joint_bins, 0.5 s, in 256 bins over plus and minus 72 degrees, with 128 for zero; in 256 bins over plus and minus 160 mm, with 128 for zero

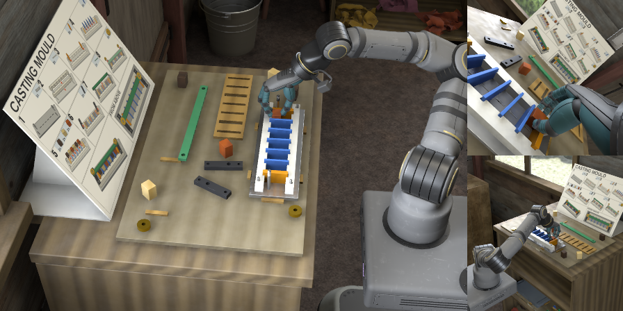R joints 115 67 125 121 -63 68 21, 388 -138 65, 3 3 -100, 100 -2 3, 15, tips 13 24 104, 21 52 105, 5 53 105. Torso joints 359. Base. Camera 360 1114 1112, 7 -72 -69, -100 -9 -1

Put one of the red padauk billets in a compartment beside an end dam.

128 128 128 128 128 128 128 46 127 115 132 129 135 130 128 134 130 128 128 128 128
